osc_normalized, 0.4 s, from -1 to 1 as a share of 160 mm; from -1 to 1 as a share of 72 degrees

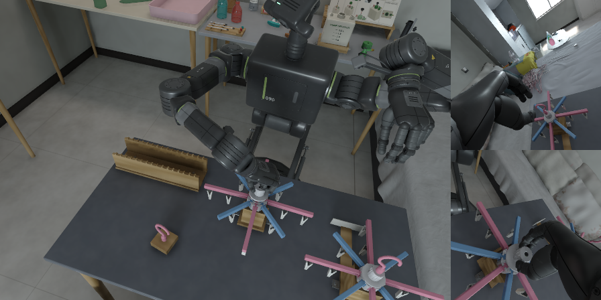R 485 50 166, 0 2 -100, -60 80 1, 23, tips 16 27 124, 24 64 126, 7 66 125, -10 43 56, -22 42 51. L 466 298 420, 34 7 -94, -87 -37 -34, 23, tips 15 -27 125, 24 -65 126, 7 -66 125, -10 -40 66, -22 -39 59. Base. Camera 1001 114 861, -64 -23 -73, -39 92 6

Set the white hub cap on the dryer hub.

[0.009, 0.007, -0.055, -0.005, -0.005, 0.000, 0.84, 0.000, 0.000, 0.000, 0.000, 0.000, 0.000, 0.000, 0.000, 0.000, 0.000, 0.000, 0.000, 0.000, 0.000, 0.000, 0.000, 0.000, 0.000, 0.000, 0.000, 0.000, 0.51, 0.000, 0.000, 0.000, 0.000, 0.000, 0.000, 0.000, 0.000, 0.000, 0.000, 0.000, 0.000, 0.000, 0.000, 0.000, 0.000, 0.000, 0.000]
